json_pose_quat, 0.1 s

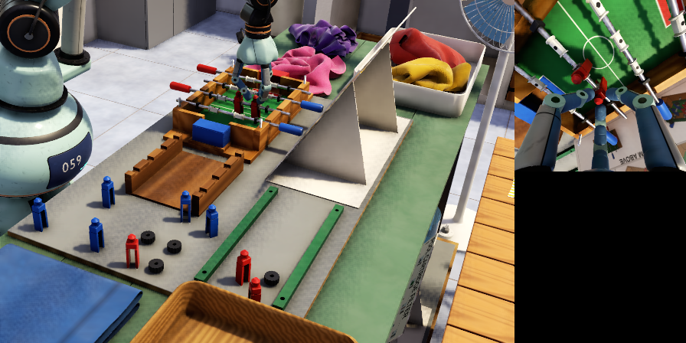R 345 314 99, 4 2 -100, 93 36 4, 21, tips 0 -18 146, 16 9 147, -16 10 147. Base. Camera 885 -962 726, -32 79 -52, 91 41 6
{"arm": {"position": [0.345, 0.314, 0.099], "rotation": [0.010, 0.565, 0.825, 0.018], "gripper": 0.021, "thumb": [0.000, -0.018, 0.146], "index": [0.016, 0.009, 0.147], "middle": [-0.016, 0.010, 0.147]}, "base": [0.000, 0.000, 0.000]}

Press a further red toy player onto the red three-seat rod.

{"arm": {"position": [0.346, 0.297, 0.124], "rotation": [0.010, 0.574, 0.819, 0.019], "gripper": 0.024, "thumb": [0.000, -0.020, 0.147], "index": [0.018, 0.010, 0.147], "middle": [-0.018, 0.011, 0.147]}}
